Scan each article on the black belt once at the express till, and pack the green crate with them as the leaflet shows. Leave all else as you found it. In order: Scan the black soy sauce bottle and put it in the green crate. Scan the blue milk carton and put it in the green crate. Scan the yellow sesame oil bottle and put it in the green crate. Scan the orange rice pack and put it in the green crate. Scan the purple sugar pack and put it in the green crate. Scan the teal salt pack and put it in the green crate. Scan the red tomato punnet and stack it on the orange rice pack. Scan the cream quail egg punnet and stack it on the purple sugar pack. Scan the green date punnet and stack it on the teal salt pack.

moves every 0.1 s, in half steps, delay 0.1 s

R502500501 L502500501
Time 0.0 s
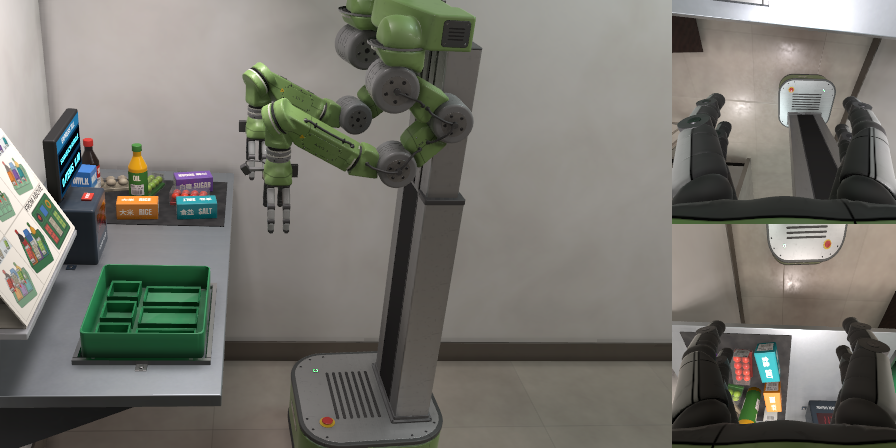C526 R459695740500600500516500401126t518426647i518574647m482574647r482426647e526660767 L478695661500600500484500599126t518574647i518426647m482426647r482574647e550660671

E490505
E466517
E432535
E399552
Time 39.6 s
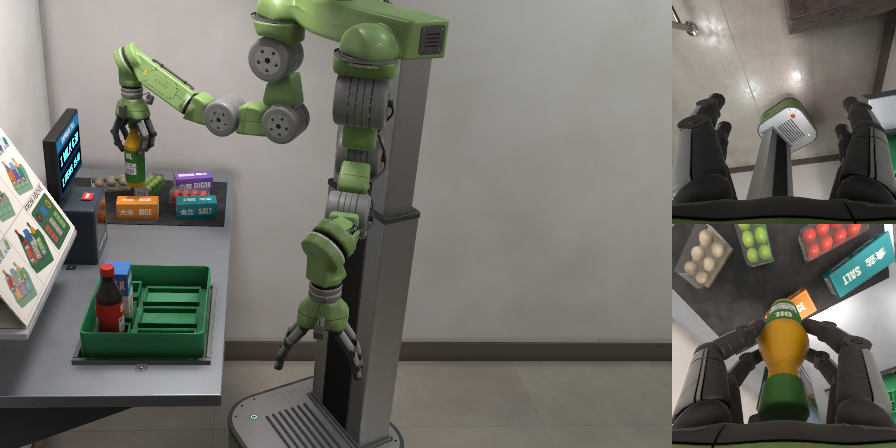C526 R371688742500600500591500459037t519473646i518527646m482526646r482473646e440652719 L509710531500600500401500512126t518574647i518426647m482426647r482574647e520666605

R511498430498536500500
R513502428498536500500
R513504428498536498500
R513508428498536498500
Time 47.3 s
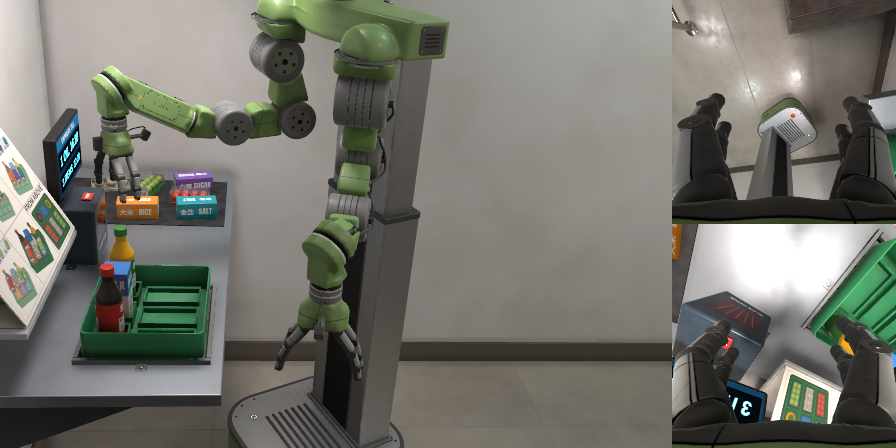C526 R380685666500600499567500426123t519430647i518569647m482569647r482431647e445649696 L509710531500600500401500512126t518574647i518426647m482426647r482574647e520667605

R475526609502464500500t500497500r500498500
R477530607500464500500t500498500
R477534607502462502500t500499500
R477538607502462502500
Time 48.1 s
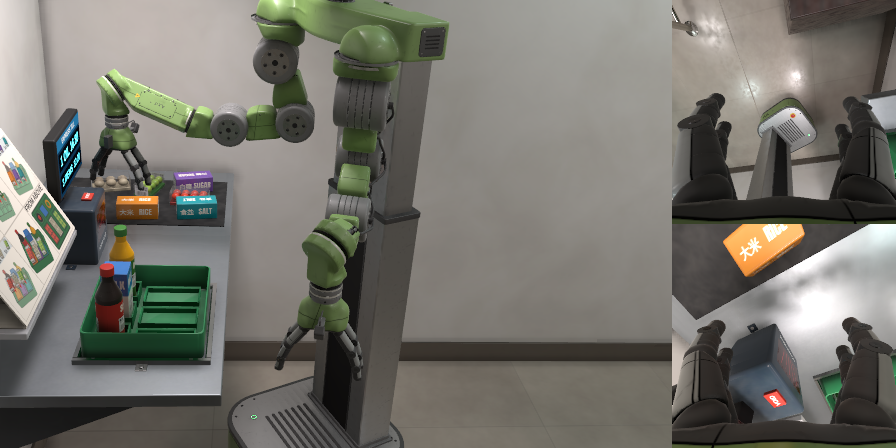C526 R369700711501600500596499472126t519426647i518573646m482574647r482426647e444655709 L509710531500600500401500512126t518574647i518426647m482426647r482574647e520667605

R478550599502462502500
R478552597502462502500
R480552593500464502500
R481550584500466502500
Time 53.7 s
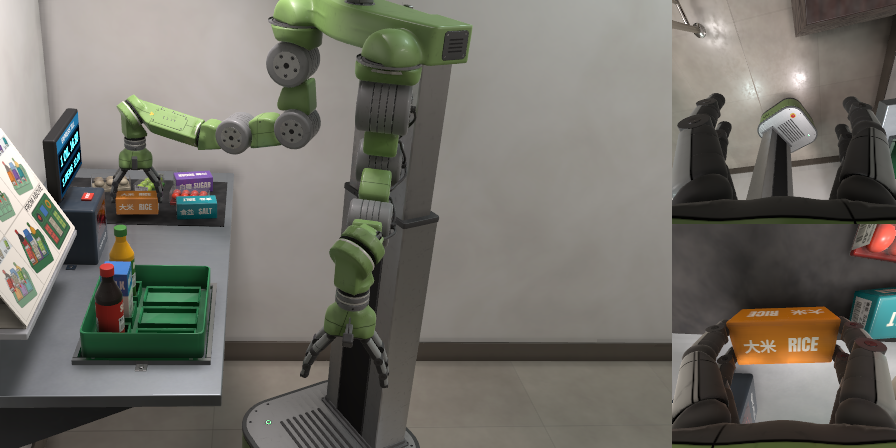C526 R374721732500600500599500517112t519435649i518563649m482564649r482436649e449662713 L521709527501600500401501511126t518574647i518426647m482426647r482574647e532667600

R533468402
R531474403498504498500
R531478403498506498500
R530480401
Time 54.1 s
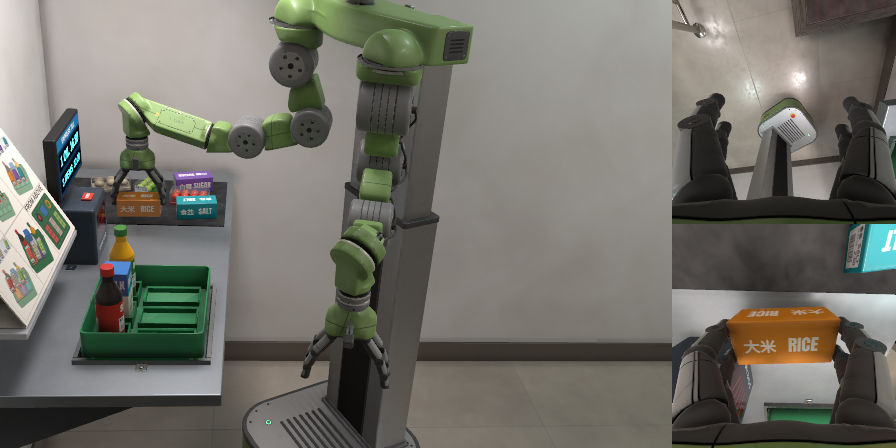C526 R381714712500600500599500514112t519435649i518563649m482564649r482436649e457661706 L522710526500600500401500511126t518574647i518426647m482426647r482574647e532667600

R531482403500504500500
R531484410
R525486429498504498500
R517490450
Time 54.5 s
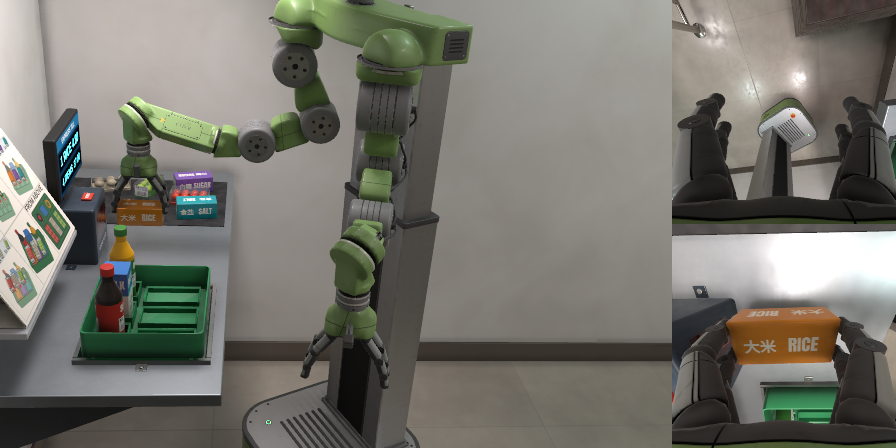C526 R387711692499600501599500511112t519435649i518563649m482564649r482436649e463662701 L521710526500600500401500511126t518574647i518426647m482426647r482574647e532667600

R508494475
hold
hold
R502498502
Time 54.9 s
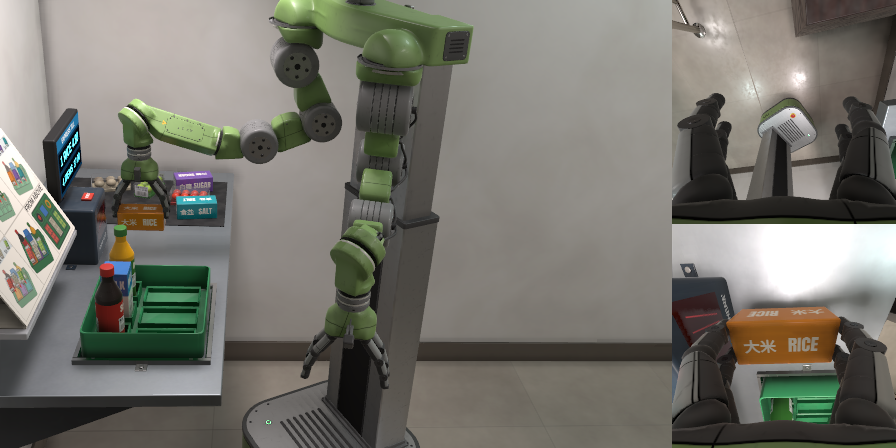C526 R389710685500600500600500510112t519435649i518563649m482564649r482436649e463662700 L521710526500600500401500511126t518574647i518426647m482426647r482574647e532667600

R504496498
R510494483
R519490464500502500500
R530486437500504500500
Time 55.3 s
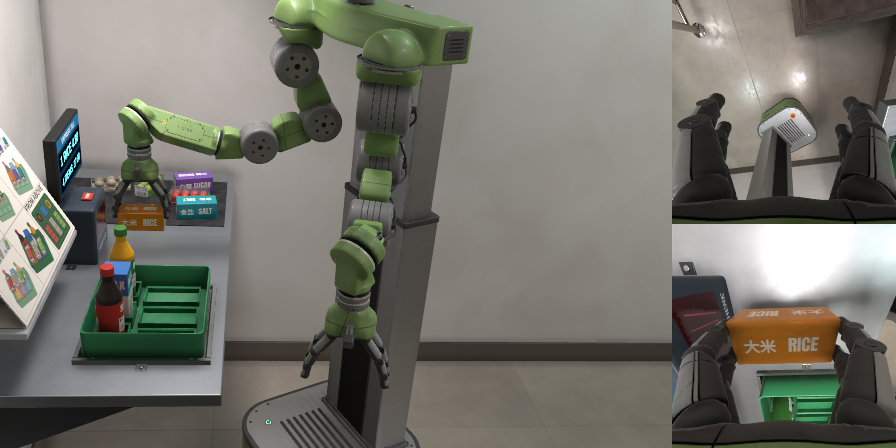C526 R390710684500600500600500510112t519435649i518563649m482564649r482436649e464662700 L521710526500600500401500511126t518574647i518426647m482426647r482574647e532667600

R540482418e515494484
R549482407498504500500e517494484
R553482406498504500500e515498485
R559482408500504500500e514500483
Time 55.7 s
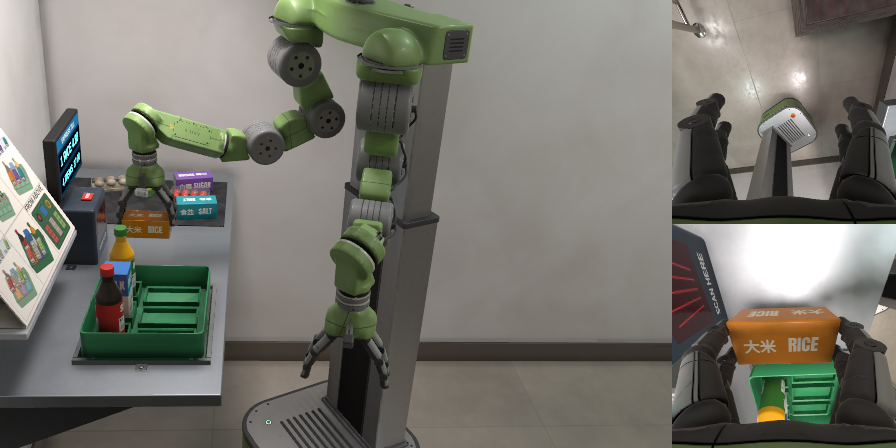C526 R397707668500600500600500507112t519435649i518563649m482564649r482436649e467661697 L521710526500600500401500511126t518574647i518426647m482426647r482574647e532667600

R564484411e512500483
R564488413498502498500e510500483
R564490411e506500479
R559492410498498500500e499498472
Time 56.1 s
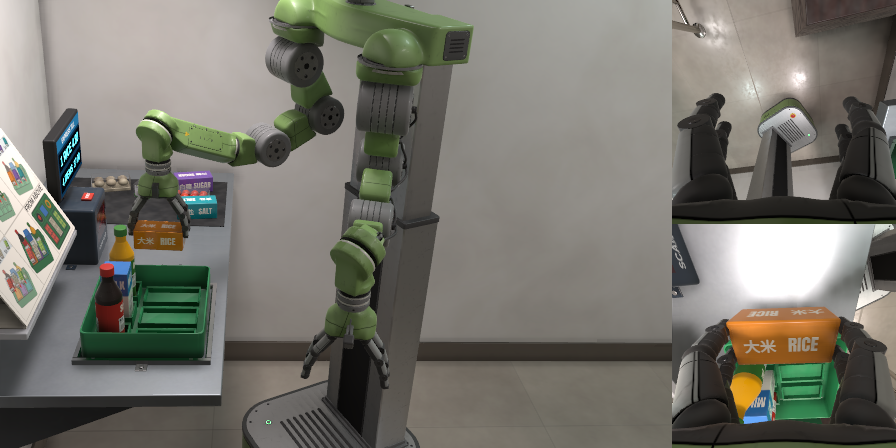C526 R410704648500600501600500505112t519435649i518563649m482564649r482436649e470661693 L522710526500600500401500511126t518574647i518426647m482426647r482574647e532667600

R555496406498496500500
R545500401498494498500
R536502398498494498500
R530506397498492500500
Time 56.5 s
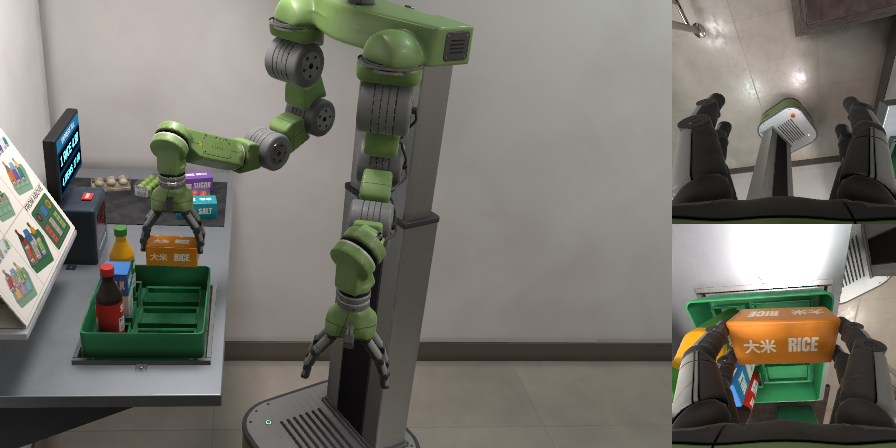C526 R421704628500600501600500507112t519435649i518563649m482564649r482436649e469661685 L522710526500600500401500511126t518574647i518426647m482426647r482574647e532667600

R524510395498492500500
R516514394498494500500
R508520395
R498528398
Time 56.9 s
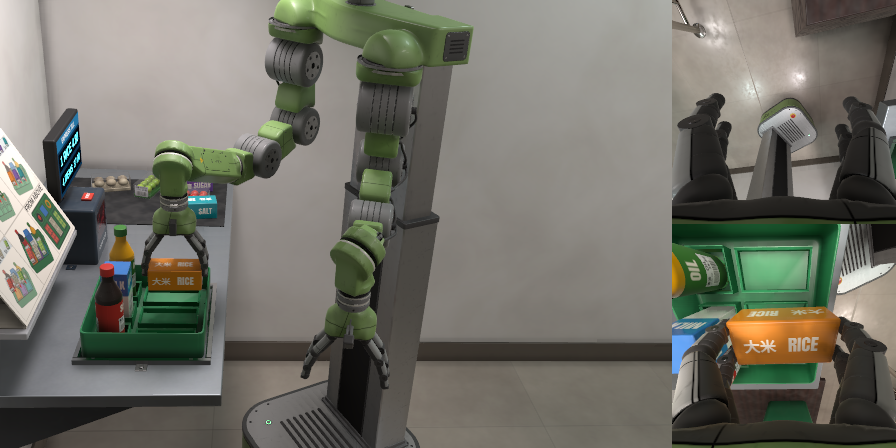C526 R427707605500600501599500512112t519435649i518563649m482564649r482436649e464661670 L522710526500600500401500511126t518574647i518426647m482426647r482574647e532667600

R491536404496502500500
R489546425496504500500
R491554449
R494554477
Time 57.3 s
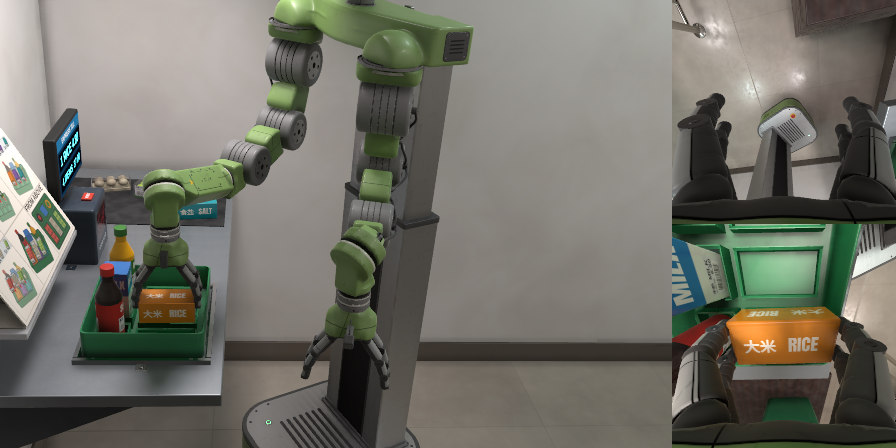C526 R426715585500600502599499511112t519435649i518563649m482564649r482436649e459659654 L522710526500600500401500511126t518574647i518426647m482426647r482574647e532667600

R495546494
R498540504
R498534504
R498520504
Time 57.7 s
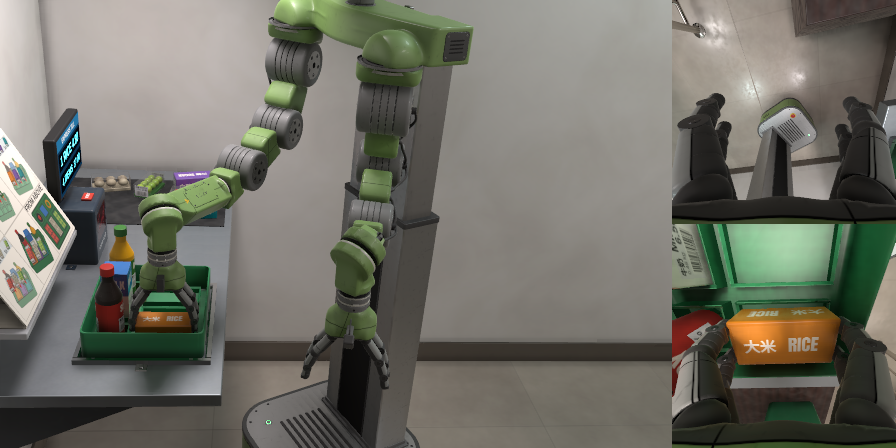C526 R425726582500600501599500510112t519435649i518563649m482564649r482436649e458661651 L522710526500600500401500511126t518574647i518426647m482426647r482574647e533667600

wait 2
R500502504t500521503i500465502m500465502r500534502
Rt500507501i500488502m500488502r500511502
R500500504t500499500i500501500m500501500r500499500
Rt500499500
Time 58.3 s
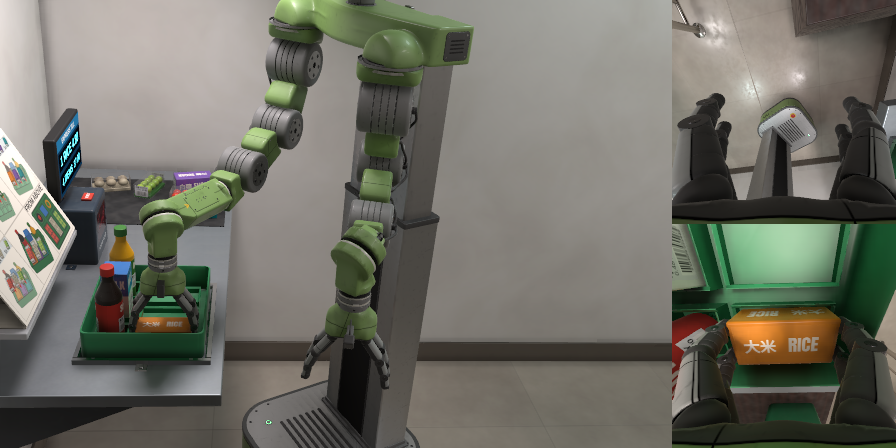C526 R425729582500600500599500510114t519434648i518564649m482565649r482435649e458662651 L522710526500600500401500511126t518574647i518426647m482426647r482574647e532667600

Rr500500501
Ri500499501m500499501
R500494504
R500478504m500498501
R501460508i500498501
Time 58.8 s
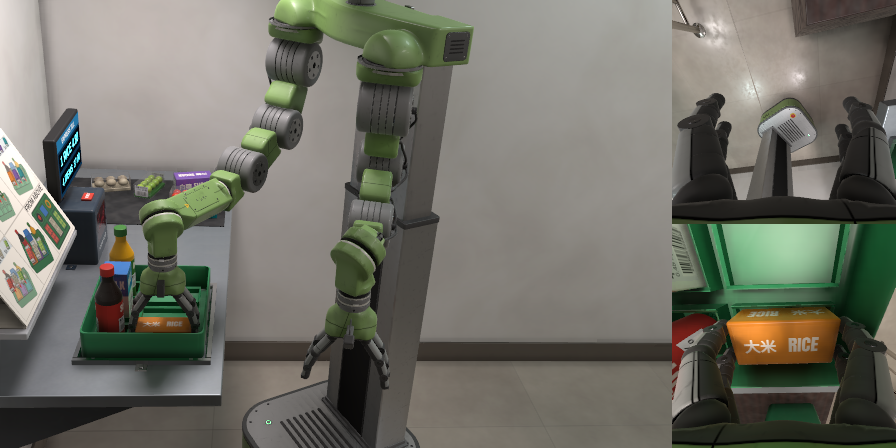C526 R425728582500600500599500510117t519433648i518566649m482567649r482433649e458662652 L522710526500600500401500511126t518574647i518426647m482426647r482574647e532667600

R505442528500496500500t500501501r500502501
R509434553500492500500t500500501r500502500
R512436577500488500500t500497499i500502499m500502499r500499499
R509442594502486500500t500494498i500507498m500506498r500494498
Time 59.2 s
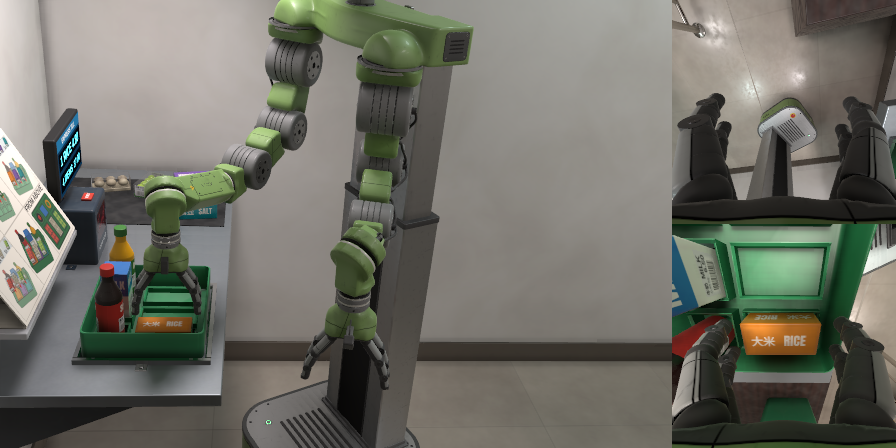C526 R426716589499600499599501514115t519433649i518565650m482565649r482435650e460662657 L522710526500600500401500511126t518574647i518426647m482426647r482574647e532667600

R502450602502486498500t500494498i500508498m500507498r500492498
R494456603502488498500i500506498m500506498r500493498
R484462604504488500500
R476466605504488500500i500501499m500502499
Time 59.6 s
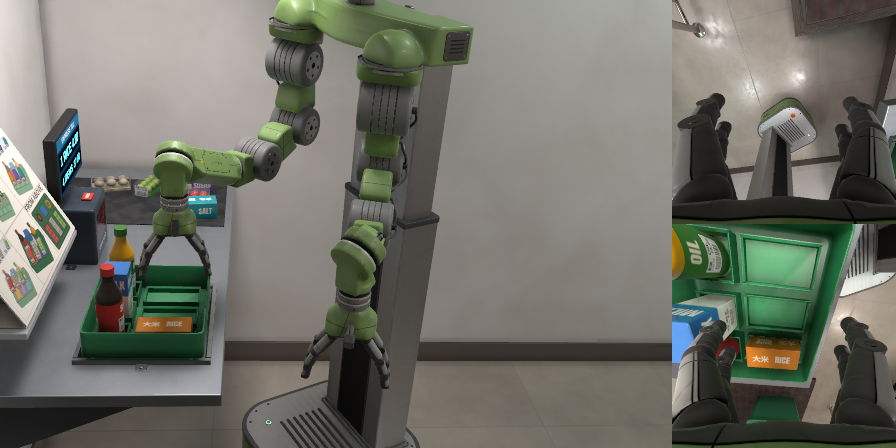C526 R426706610499600498597501524126t519427647i518572648m482572647r482428648e465663673 L522710526500600500401500511126t518574647i518426647m482426647r482574647e532667600

R468470606504490498500i500501499
R462472604504490498500e511470553 Le500502500
R458476605504490500500e508478545
R454480603502492500500e506490540 Le500502500
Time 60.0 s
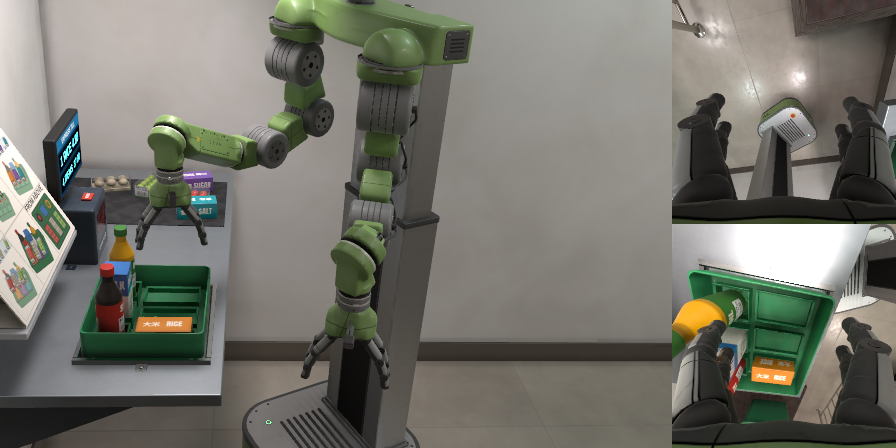C526 R419699631500600499595500531126t519427647i518573647m482573647r482427647e468660686 L522710526500600500401500511126t518574647i518426647m482426647r482574647e532667600

R450484603502492500500e501498532
R448486602502492500500e497500526
R450492601502492500500e494502523
R450494603502494500500e492500521
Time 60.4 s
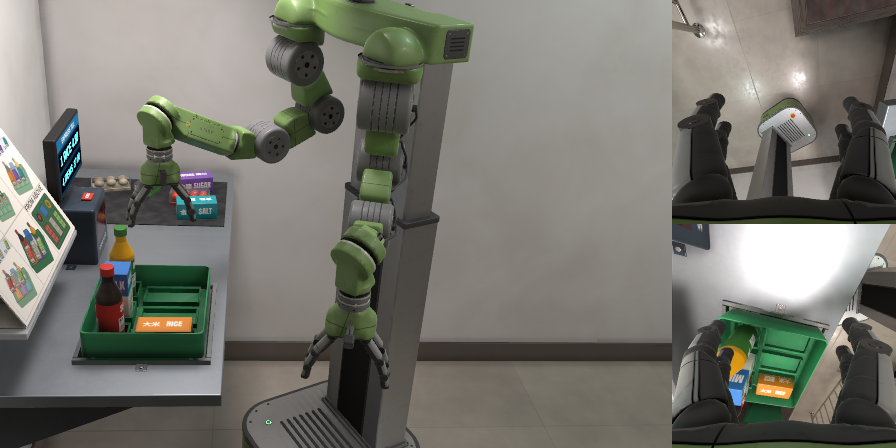C526 R408696652500600499593500537126t519427647i518573646m482573647r482427647e469659693 L522710526500600500401500511126t518574647i518426647m482426647r482574647e532668600

R452498603502494500500e492494519 Le500502500
R454502605e490498519
R460506608502496502500e490504519
R467508610
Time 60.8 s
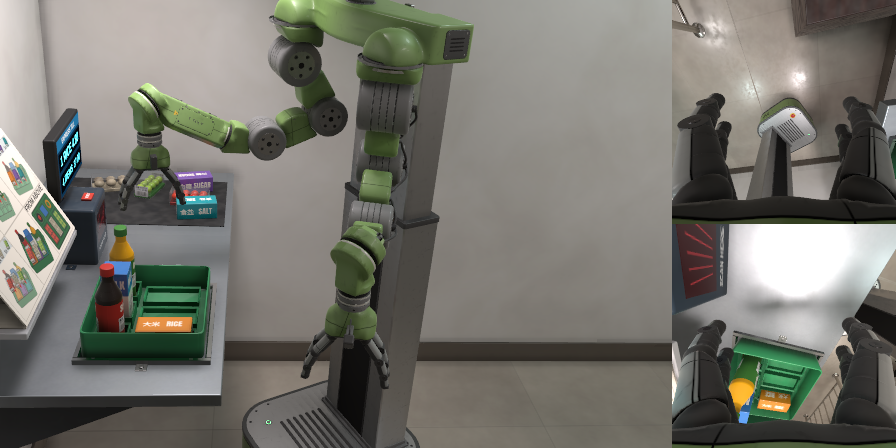C526 R398696674501600499592500540126t519427647i518573646m482573647r482427647e467658698 L522710526500600500401500511126t518574647i518426647m482426647r482574647e532668600

R473510611e497504512 Le500492502
R481514612
R489516614
R495518613
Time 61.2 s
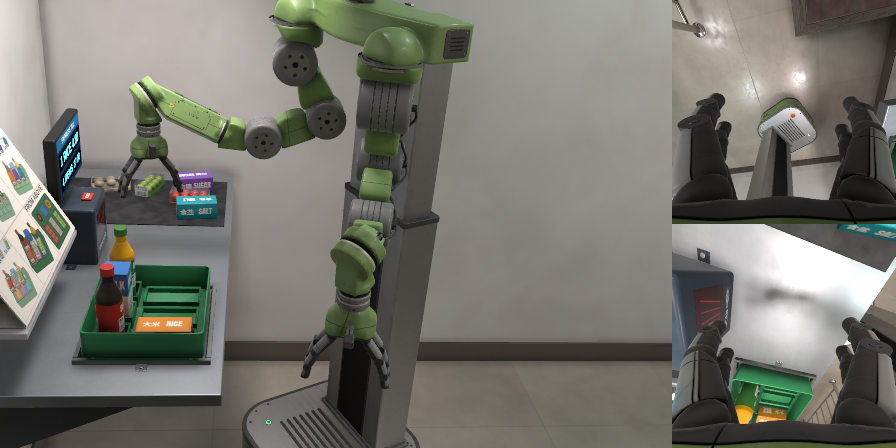C526 R393698697500600499591500541126t519427647i518573646m482573647r482427647e466659702 L522710526500600500401500511126t518574647i518426647m482426647r482574647e532667600

R499520613
R503522612
R507522610502502500500
R511522611
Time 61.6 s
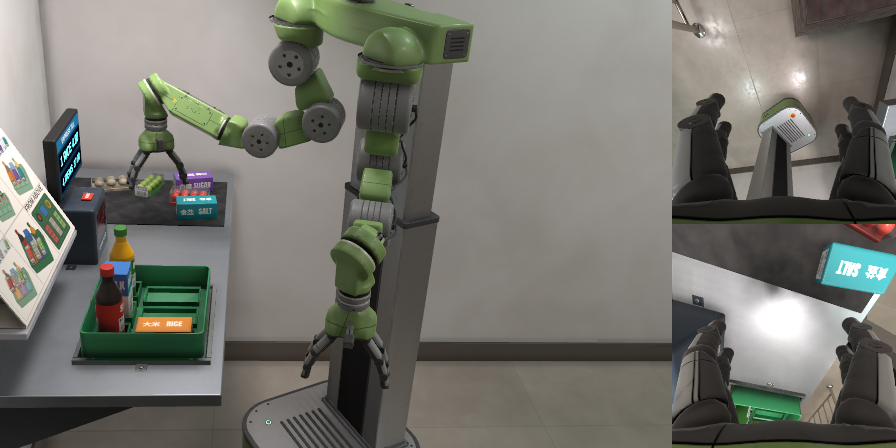C526 R393703720500600499591500541126t519427647i518573646m482573647r482427647e466660707 L522710526500600500401500511126t518574647i518426647m482426647r482574647e532667600

R515522611502502500500
R517524611502504502500
R517524611
R519524611502502500500
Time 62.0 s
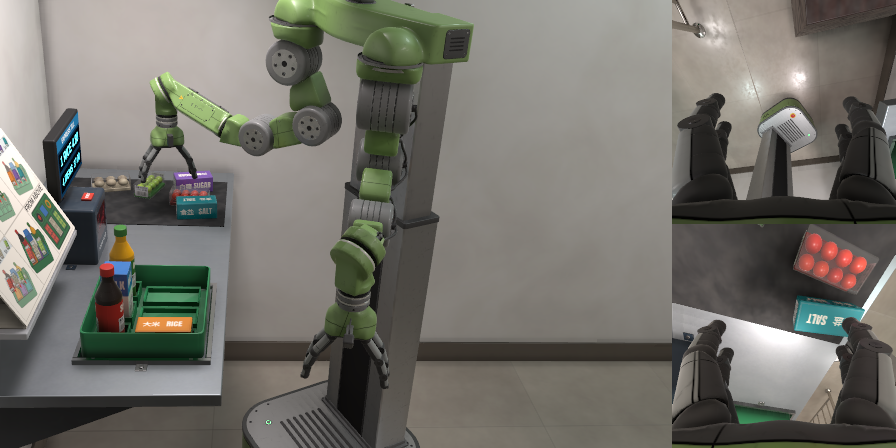C526 R396708743500600499592501539126t519427647i518573646m482573647r482427647e464662712 L521710526500600500401500511126t518574647i518426647m482426647r482574647e532667600

R519524609502504500500
R519524611
R521524608502504502500
R521524608
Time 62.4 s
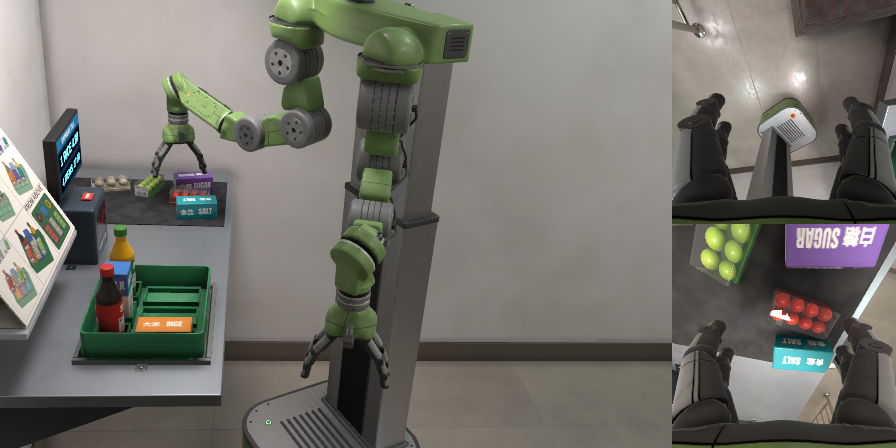C526 R399713766500600499593500537126t519427647i518573646m482573647r482427647e460662720 L521710526500600500401500511126t518574647i518426647m482426647r482574647e532667600

R523524606504504500500
R520522603
R516518581502502502500
R512512557502502502500
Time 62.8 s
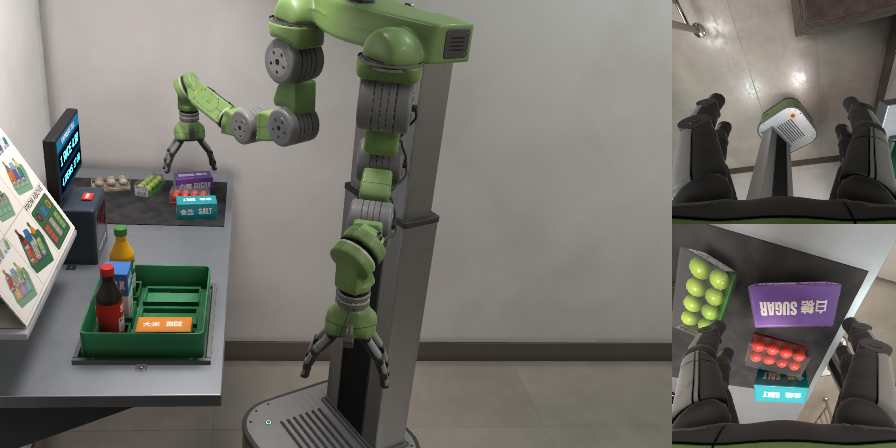C526 R403718788501600499594500535126t519427647i518573646m482573647r482427647e456662731 L521710526500600500401500511126t518574647i518426647m482426647r482574647e532667600

R507504529
hold
hold
hold
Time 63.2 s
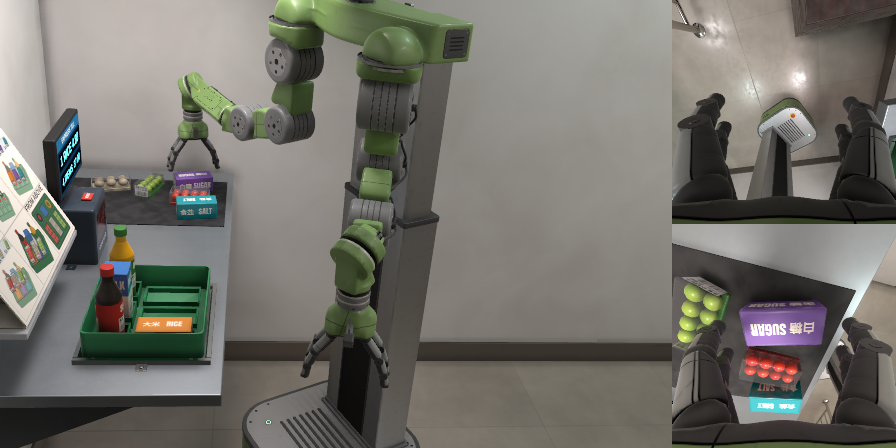C526 R404719793500600500594500534126t519427647i518573646m482573647r482427647e455661736 L521709527500600500401500511126t518574647i518426647m482426647r482574647e532667600

R502500500
hold
R502506500
R502516500
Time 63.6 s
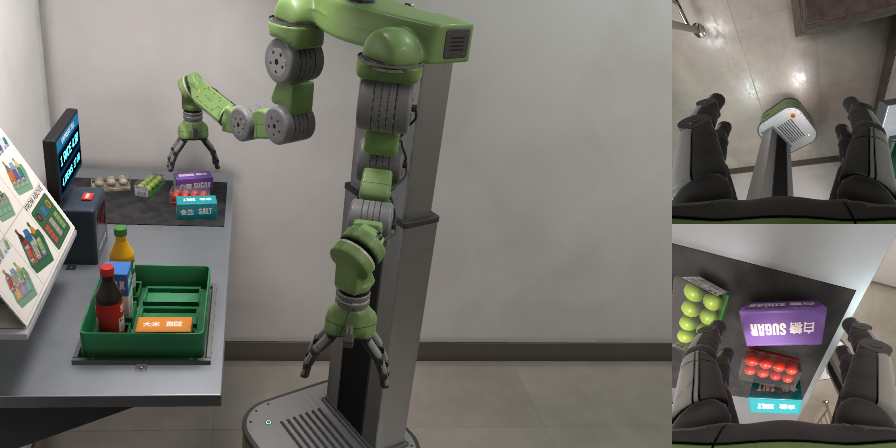C526 R404719793500600500594500534126t519427647i518573646m482573647r482427647e455661736 L521710527500600500401500511126t518574647i518426647m482426647r482574647e532667600

R502528500
R500534500
R500536500t500501500i500497501m500497501r500502501
R502530500t500507502i500488504m500488504r500511503
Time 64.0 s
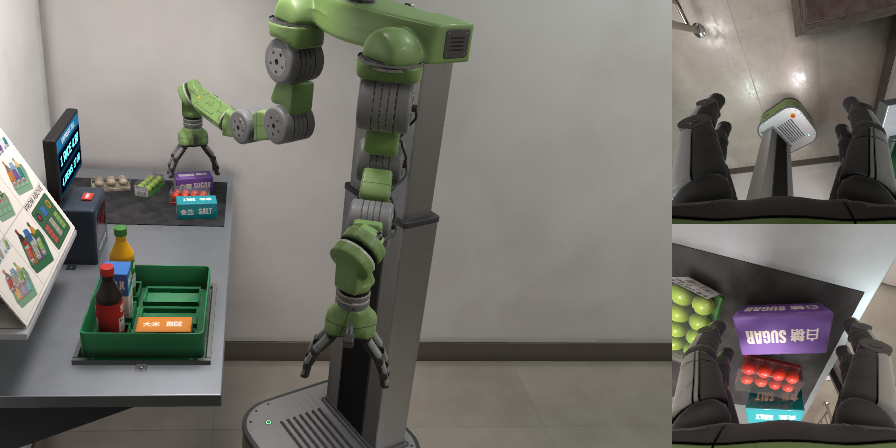C526 R404726793500600500594500534126t519427647i518573646m482573647r482427647e455663736 L521710526500600500401500511126t518574647i518426647m482426647r482574647e532667600

R502518500t500501500i500497501m500497501r500502501
R502506500t500507502i500488503m500488503r500511503
Rt500512503i500481503m500481503r500519504
Rt500514503i500478503m500479503r500522503
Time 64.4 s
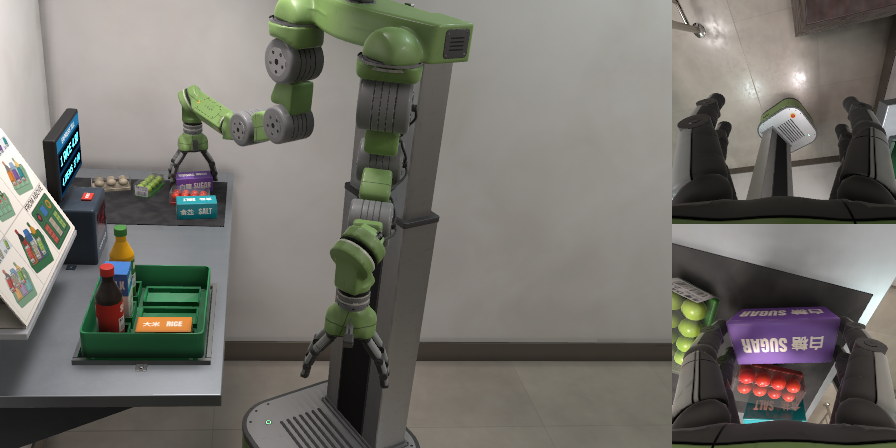C526 R404729793500600500594500534117t519432648i518565649m482565649r482433649e455665736 L521710527500600500401500511126t518574647i518426647m482426647r482574647e532667600

Rt500519503i500469503m500469503r500532504
R502500500t500530503i500454500m500454501r500547501
Rm500454500
Ri500454500
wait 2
R502480498
R499456492498502500500
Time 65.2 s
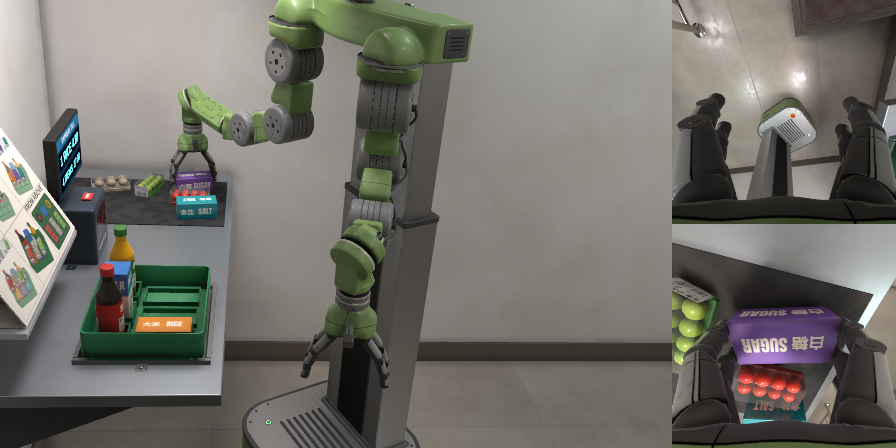C526 R404729793500600500594500534112t519435649i518564649m482564649r482436650e455665736 L521710526500600500401500511126t518574647i518426647m482426647r482574647e532667600

R487430471500508500500
R479420446500514500500
R474430420500514500500
R474446402500510500500
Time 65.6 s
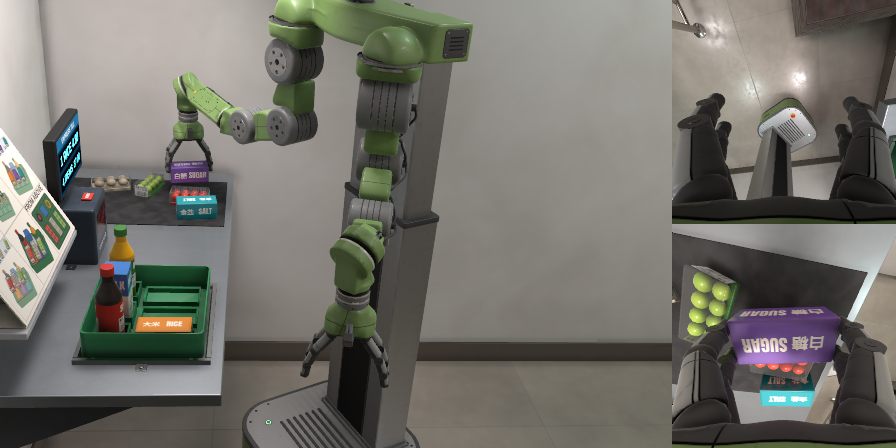C526 R401716785500600500596500527112t519435649i518564649m482564649r482436650e456662732 L521709527500600500401501511126t518574647i518426647m482426647r482574647e532667600

R479464392500506500500
R481476387498504500500
R483486387498504500500
R485490387498506500500
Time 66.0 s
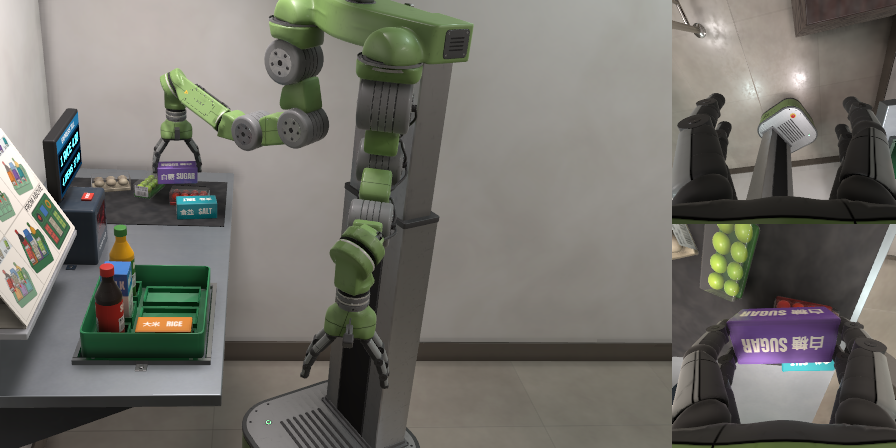C526 R396710763500600501597500523112t519435649i518564649m482564649r482436650e459662721 L521710526501600500401501511126t518574647i518426647m482426647r482574647e532667600

R487492385498506500500
R487494385498504500500
R487496385498504500500
R487498385498506500500
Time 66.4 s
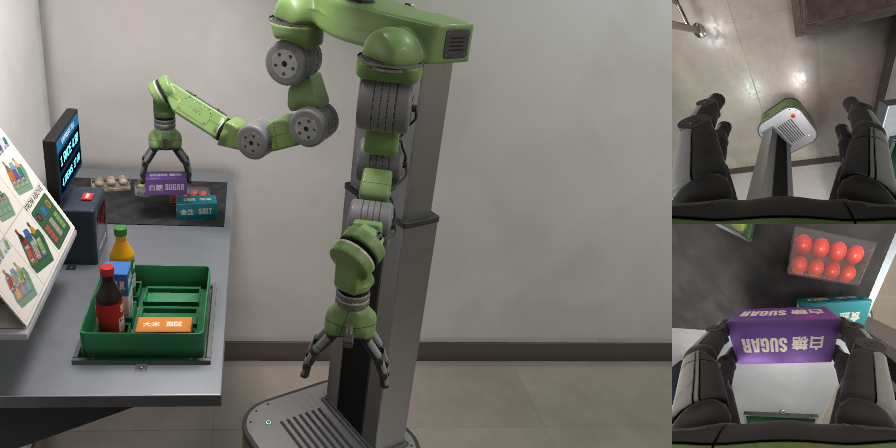C526 R393709739500600501598500520112t519435649i518564649m482564649r482436650e463664712 L521710526501600500401501511126t518574647i518426647m482426647r482574647e532667600

R489498387498506500500
R491498384498506500500
R493500384498506500500
R495500386498506500500
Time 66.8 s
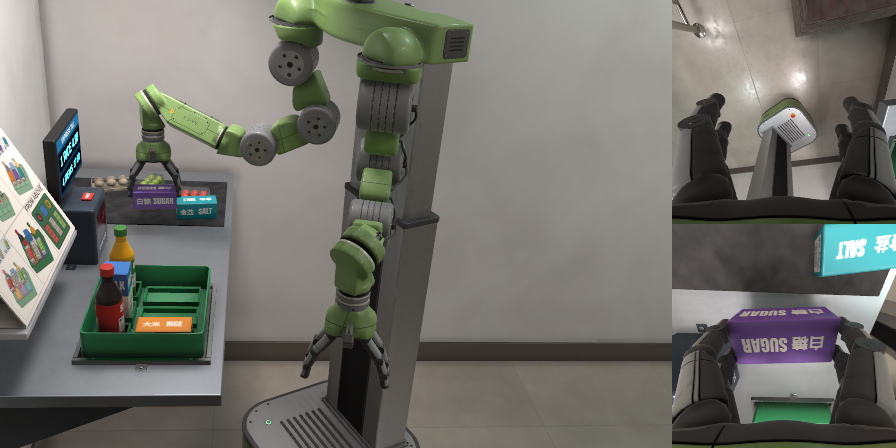C526 R390709714500600501599500515112t519435649i518564649m482564649r482436650e465666707 L521710526500600500401500511126t518574647i518426647m482426647r482574647e532667600

R495498388498506500500
R498500394498506500500
R498498414
R500498440498504500500
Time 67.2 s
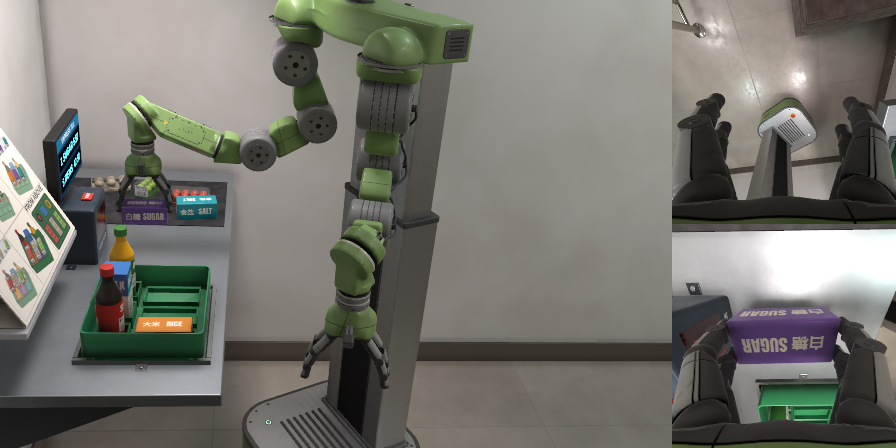C526 R389710691500600501599499511112t519435649i518564649m482564649r482436650e463668701 L521710526500600500401500511126t518574647i518426647m482426647r482574647e532667600

R499496470
R501498492
hold
hold
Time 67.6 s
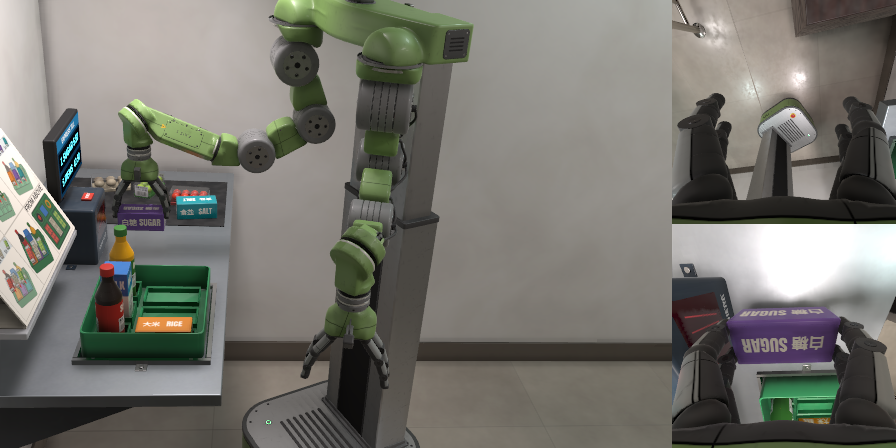C526 R389710685500600501600500510112t519435649i518564649m482564649r482436650e462668699 L521710526500600500401500511126t518574647i518426647m482426647r482574647e532667600

Rt499527503i500453500m500453500r500545501
hold
R500496502
hold
R500496502
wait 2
R510494483
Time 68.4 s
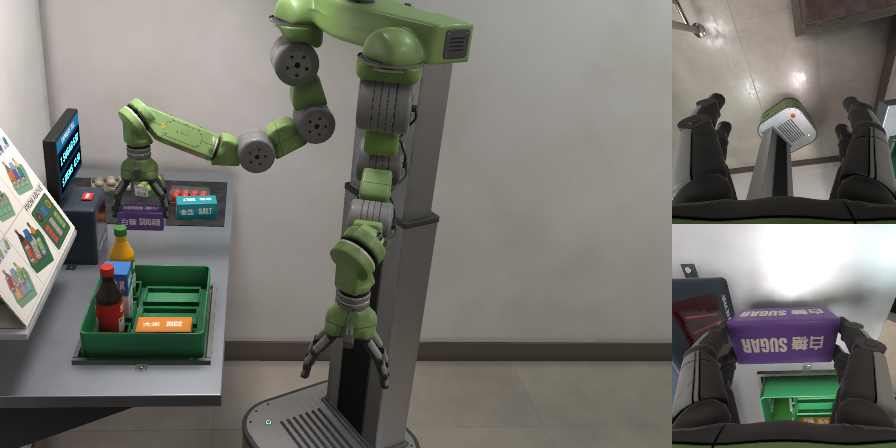C526 R389710685500600500600500510112t518435649i518563649m482564649r482436649e462668700 L521710526500600500401500511126t518574647i518426647m482426647r482574647e532667600

R518490462500498500500
R530484435
R542480415
R549478407
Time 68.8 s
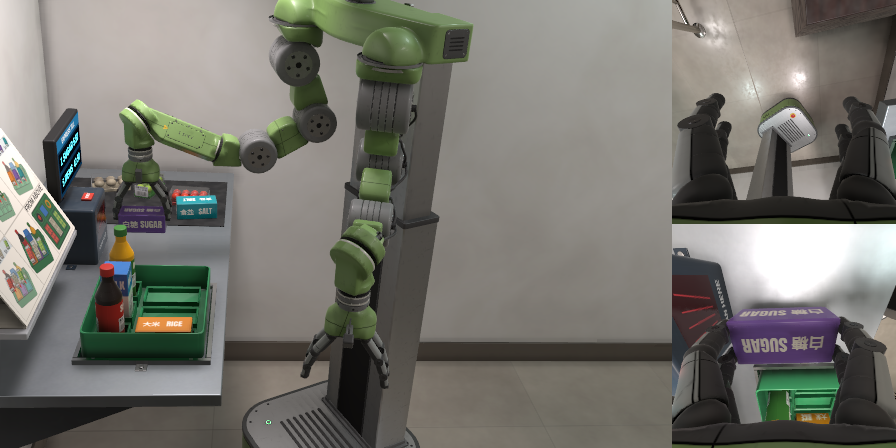C526 R392708678500600500599500511112t518435649i518563649m482564649r482436649e463668698 L521710526500600500401500511126t518574647i518426647m482426647r482574647e532667600

R555480406498498500500
R561484408
R565486409
R566488413
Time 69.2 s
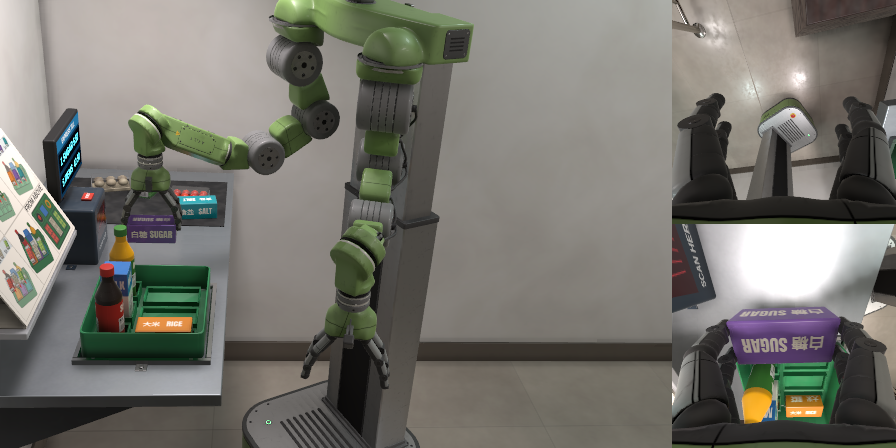C526 R403705658500600500599500511112t518435649i518563649m482564649r482436649e467667694 L522710526500600500401500511126t518574647i518426647m482426647r482574647e532667600

R566492413498498498500
R561498410
R555506404500498500500
R543514401500498500500
